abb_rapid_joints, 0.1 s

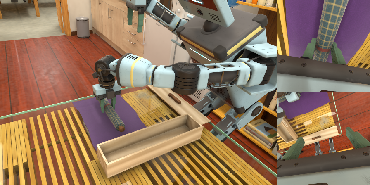R joints 156 21 -79 79 -63 115 -112, 487 -102 374, 0 0 -100, 0 -100 0, 110. L joints 126 1 -94 48 93 -88 -37, 651 26 51, 0 0 -100, -99 -11 0, 38. Torso joints 275. Base. Camera 835 773 617, -34 -78 -53, -93 37 5
T_ROB_R: MoveAbsJ [156.1,20.8,-79.2,79.4,-63.1,115.2,-112.5], vmax, fine, tool0;
T_ROB_R: g_MoveTo 110.0;
T_ROB_L: MoveAbsJ [125.7,1.1,-94.1,47.8,93.1,-87.6,-37.2], vmax, fine, tool0;
T_ROB_L: g_MoveTo 38.3;
Set_torso [274.8];
Set_base [0.0,0.0,0.0];

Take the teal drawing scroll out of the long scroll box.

T_ROB_L: MoveAbsJ [123.7,0.9,-94.4,47.6,91.8,-86.1,-37.3], vmax, fine, tool0;
T_ROB_L: g_MoveTo 32.3;
Set_base [0.0,0.1,0.0];
